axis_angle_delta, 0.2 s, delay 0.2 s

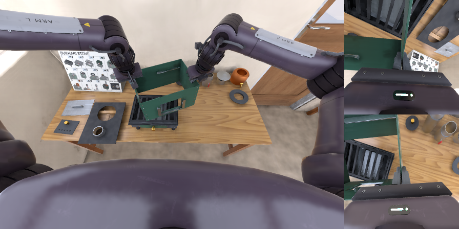R 588 -92 321, 34 16 -93, 42 -91 0, 3. L 563 223 321, 34 16 -93, -42 91 0, 3. Base. Camera 128 -4 755, 50 3 -87, 4 -100 -1

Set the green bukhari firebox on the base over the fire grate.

right position: -0.2 0.6 0.5; rotation: 0.00 -0.68 0.73 0.6; gripper: 0.0
left position: -0.2 0.6 0.2; rotation: 0.07 0.20 0.98 0.4; gripper: 0.0
base: -1.8 7.8 -6.1
